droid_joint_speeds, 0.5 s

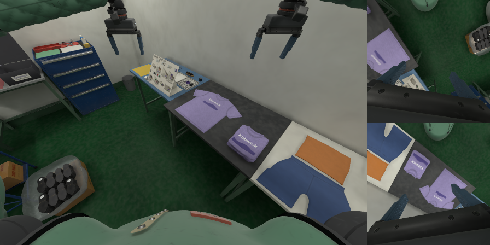R joints 123 62 -103 114 -70 98 -128, 661 -335 585, 0 0 -100, 0 100 0, 110. L joints 110 48 -95 100 -75 98 -128, 781 256 557, 0 0 -100, 0 100 0, 110. Torso joints 815. Base. Head 0 48. Camera 142 -2 772, 66 0 -75, 0 -100 0

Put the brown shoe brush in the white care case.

[0.00, 0.00, 0.00, 0.00, 0.00, 0.00, 0.00, 0.00, 0.00, 0.00, 0.00, 0.00, 0.00, 0.00, 0.00, 0.00, 0.000, 0.063, 0.094, -0.071, 0.00, 0.00]
